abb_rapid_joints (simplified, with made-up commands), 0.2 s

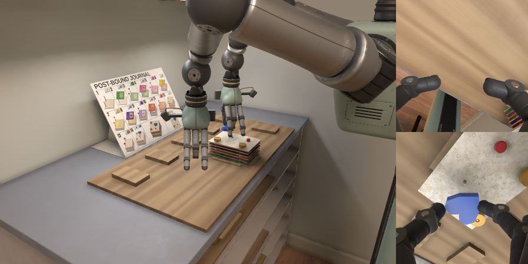R joints 112 11 -111 103 -70 16 46, 483 -11 988, 2 -2 -100, -71 70 -3, 38, tips 0 -29 145, 23 86 141, 0 26 147, -23 82 143. L joints 124 49 -128 121 -70 13 -81, 457 266 991, 0 0 -100, 52 -85 0, 45, tips 0 32 129, 23 -101 131, 0 -30 131, -23 -102 129. Torso joints 750. Base. Camera 49 948 1373, 47 -80 -37, -86 -51 1
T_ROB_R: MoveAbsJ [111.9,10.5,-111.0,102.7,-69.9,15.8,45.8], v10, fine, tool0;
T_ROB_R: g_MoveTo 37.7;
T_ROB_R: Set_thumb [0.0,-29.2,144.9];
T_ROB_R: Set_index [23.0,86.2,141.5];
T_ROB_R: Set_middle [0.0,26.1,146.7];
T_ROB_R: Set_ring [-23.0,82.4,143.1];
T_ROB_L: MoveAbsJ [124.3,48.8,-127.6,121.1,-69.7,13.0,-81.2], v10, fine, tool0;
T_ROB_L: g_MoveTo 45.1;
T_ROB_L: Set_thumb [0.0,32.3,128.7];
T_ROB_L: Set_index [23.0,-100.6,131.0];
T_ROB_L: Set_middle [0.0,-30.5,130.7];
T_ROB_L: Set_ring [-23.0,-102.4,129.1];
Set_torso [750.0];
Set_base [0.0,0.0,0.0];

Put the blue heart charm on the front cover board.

T_ROB_R: MoveAbsJ [111.3,11.7,-111.2,105.0,-69.5,14.4,46.7], v50, fine, tool0;
T_ROB_R: g_MoveTo 22.9;
T_ROB_R: Set_thumb [0.0,-23.5,143.9];
T_ROB_R: Set_index [23.0,86.1,141.6];
T_ROB_R: Set_middle [0.0,18.4,145.0];
T_ROB_R: Set_ring [-23.0,82.5,143.0];
T_ROB_L: MoveAbsJ [124.3,48.8,-127.5,121.1,-69.7,13.0,-81.1], v10, fine, tool0;
T_ROB_L: g_MoveTo 45.2;
T_ROB_L: Set_thumb [0.0,32.3,129.1];
T_ROB_L: Set_index [23.0,-103.0,128.5];
T_ROB_L: Set_middle [0.0,-30.5,130.5];
T_ROB_L: Set_ring [-23.0,-101.8,129.6];
Set_base [-0.1,0.0,0.0];
